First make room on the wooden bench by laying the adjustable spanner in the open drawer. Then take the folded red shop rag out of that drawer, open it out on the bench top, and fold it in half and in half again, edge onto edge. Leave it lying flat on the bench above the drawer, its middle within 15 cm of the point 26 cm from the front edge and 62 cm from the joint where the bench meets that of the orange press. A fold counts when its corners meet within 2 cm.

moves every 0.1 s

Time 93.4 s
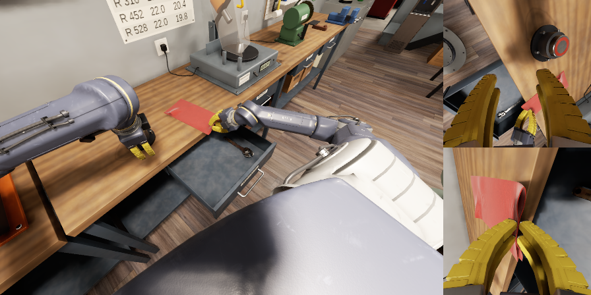C552 R491642396437565544553576463001e610604342 L435603335482593533454462580067e371567277

hold
R500501500
R500500500
R500489500499501498500
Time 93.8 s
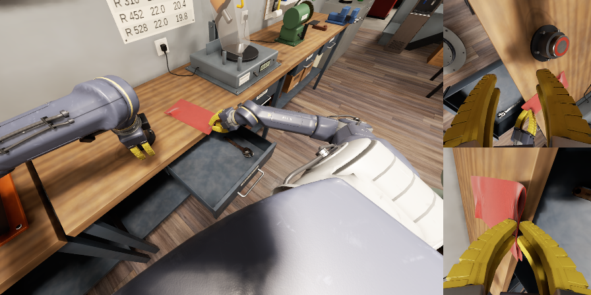C552 R491642396437565543553576463001e610604342 L435603335482593533454462580067e371567277

R501475500497502496500
R501459500496502494500
R502449499495502493500
R502445498494503493500e489467526
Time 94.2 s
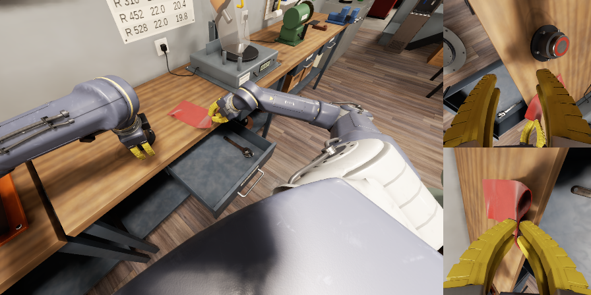C552 R492624396445572541558569457001e608596349 L435603335482593533454462580067e371567277

R503444498494503492500
R504444496494503492500
R505444495493503492500
R507444493493503492500
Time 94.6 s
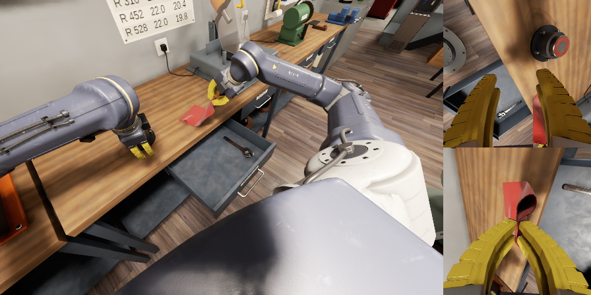C552 R494600394455581537562558448001e602582359 L435603335482593533454462580067e371567278

R509444492493503492500
R510445491494503492500
R509446492494502492500
R507455493494502494500
